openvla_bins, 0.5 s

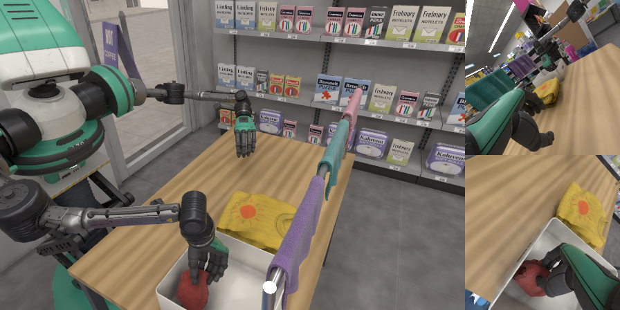R -82 288 651, -20 97 14, 42 -5 91, 6, tips 15 38 123, 21 59 125, 4 60 125, -12 55 122, -28 57 109. L 29 -10 1019, 1 99 15, -1 -15 99, 46, tips 15 -16 124, 21 -77 126, 4 -77 125, -13 -77 122, -28 -80 110. Base. Camera 666, -2 -84 -55

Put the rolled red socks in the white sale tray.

132 143 147 129 129 127 0 128 128 128 128 128 128 128 128 128 128 128 128 128 128 128 128 128 128 128 128 128 120 128 128 128 128 128 128 128 128 128 128 128 128 128 128 128 128 128 128
